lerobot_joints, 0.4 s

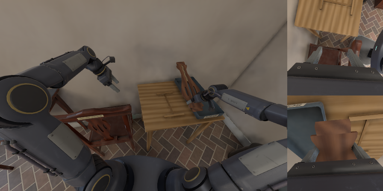R joints 46 33 46 94 133 -44 -1, 558 -329 129, 39 10 -92, -26 97 0, 94. L joints -24 15 -34 83 16 76 98, 487 218 303, 16 -43 -89, -94 -34 0, 75. Torso joints 419. Base. Camera 56 6 693, 68 7 -73, 11 -99 0
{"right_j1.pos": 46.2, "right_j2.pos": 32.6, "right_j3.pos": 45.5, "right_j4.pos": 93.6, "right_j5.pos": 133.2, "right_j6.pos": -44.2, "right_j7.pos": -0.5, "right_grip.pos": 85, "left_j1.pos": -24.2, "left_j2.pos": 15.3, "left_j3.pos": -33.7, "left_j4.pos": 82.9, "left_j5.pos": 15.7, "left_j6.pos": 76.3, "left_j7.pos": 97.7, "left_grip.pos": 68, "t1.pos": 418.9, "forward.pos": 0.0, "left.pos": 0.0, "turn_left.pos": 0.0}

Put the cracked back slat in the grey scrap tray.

{"right_j1.pos": 46.6, "right_j2.pos": 32.3, "right_j3.pos": 45.7, "right_j4.pos": 94.1, "right_j5.pos": 133.2, "right_j6.pos": -43.4, "right_j7.pos": -0.5, "right_grip.pos": 76, "left_j1.pos": -24.2, "left_j2.pos": 15.2, "left_j3.pos": -33.7, "left_j4.pos": 83.0, "left_j5.pos": 15.7, "left_j6.pos": 76.3, "left_j7.pos": 97.7, "left_grip.pos": 68, "t1.pos": 418.9, "forward.pos": 16.4, "left.pos": -11.4, "turn_left.pos": 0.2}
